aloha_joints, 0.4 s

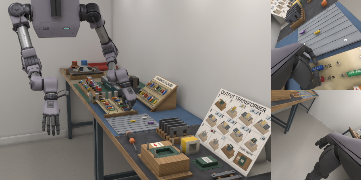R joints 26 -12 61 164 51 -172, 621 -38 901, 0 -1 -100, 100 0 0, 96, tips 15 -12 123, 26 105 124, 5 106 125, -16 106 122, -40 102 103. L joints -36 23 110 2 -55 40, 227 407 838, -24 -5 -97, -88 -42 24, 6, tips 15 -31 108, 22 -61 109, 5 -44 63, -12 -42 57, -28 -39 52. Torso joints 606. Base. Camera 2176 -24 1516, -94 23 -27, 24 97 1
[-0.633, 0.409, 1.917, 0.031, -0.964, 0.703, 0.07, 0.015, -0.031, 0.108, 0.022, -0.061, 0.109, 0.005, -0.044, 0.063, -0.012, -0.042, 0.057, -0.028, -0.039, 0.052, 0.461, -0.213, 1.068, 2.860, 0.897, -3.010, 1.00, 0.015, -0.012, 0.123, 0.026, 0.105, 0.124, 0.005, 0.106, 0.125, -0.016, 0.106, 0.122, -0.040, 0.102, 0.103, 0.606, 0.000, 0.000, 0.000]

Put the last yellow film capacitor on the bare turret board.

[-0.577, 0.441, 1.939, 0.048, -0.971, 0.699, 0.07, 0.016, -0.031, 0.109, 0.022, -0.062, 0.109, 0.005, -0.043, 0.074, -0.012, -0.040, 0.065, -0.027, -0.038, 0.058, 0.462, -0.214, 1.068, 2.860, 0.897, -3.009, 1.00, 0.015, -0.012, 0.123, 0.026, 0.105, 0.124, 0.005, 0.106, 0.125, -0.016, 0.106, 0.122, -0.040, 0.102, 0.103, 0.606, 0.000, 0.000, 0.000]
